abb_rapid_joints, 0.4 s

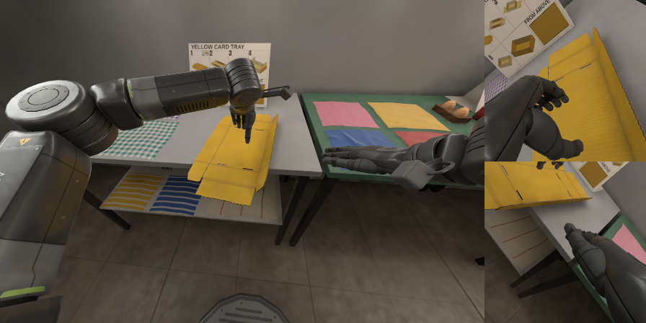R joints 110 71 -79 135 82 -75 45, 409 -212 954, 0 0 -100, 93 38 0, 29, tips 56 103 74, 26 141 100, 5 154 102, -18 145 97, -40 123 85. L joints 114 19 -95 85 68 -80 74, 616 44 945, 0 1 -100, -99 -11 0, 62, tips 15 -8 124, 21 -85 126, 4 -86 125, -13 -86 122, -27 -88 109. Torso joints 182. Base. Head 6 36. Camera 163 8 1265, 70 9 -71, 10 -99 -2
T_ROB_R: MoveAbsJ [110.2,70.8,-79.1,134.8,82.1,-75.4,44.6], vmax, fine, tool0;
T_ROB_R: g_MoveTo 28.8;
T_ROB_R: Set_thumb [56.0,103.4,74.2];
T_ROB_R: Set_index [26.1,140.7,100.5];
T_ROB_R: Set_middle [4.7,153.7,101.7];
T_ROB_R: Set_ring [-17.8,145.1,97.3];
T_ROB_R: Set_little [-39.5,122.9,84.8];
T_ROB_L: MoveAbsJ [113.8,19.4,-94.8,84.7,68.0,-80.2,74.1], vmax, fine, tool0;
T_ROB_L: g_MoveTo 62.2;
T_ROB_L: Set_thumb [14.9,-8.2,124.5];
T_ROB_L: Set_index [21.0,-85.1,125.8];
T_ROB_L: Set_middle [4.2,-85.7,125.2];
T_ROB_L: Set_ring [-12.5,-86.3,121.6];
T_ROB_L: Set_little [-27.1,-87.8,109.0];
Set_torso [181.8];
Set_base [0.0,0.0,0.0];
Set_head [6.1,35.9];

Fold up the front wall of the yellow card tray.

T_ROB_R: g_MoveTo 28.7;
T_ROB_R: Set_index [26.3,143.3,97.1];
T_ROB_R: Set_middle [4.7,153.8,101.7];
T_ROB_R: Set_ring [-18.0,144.3,97.6];
T_ROB_R: Set_little [-39.5,123.0,84.6];
T_ROB_L: MoveAbsJ [111.6,22.2,-91.5,85.7,71.2,-71.6,56.0], vmax, fine, tool0;
T_ROB_L: g_MoveTo 62.1;
T_ROB_L: Set_thumb [15.2,-8.6,124.7];
T_ROB_L: Set_index [21.0,-85.7,125.8];
T_ROB_L: Set_middle [4.2,-85.9,125.2];
T_ROB_L: Set_ring [-12.5,-86.4,121.6];
Set_base [-0.1,0.0,0.0];
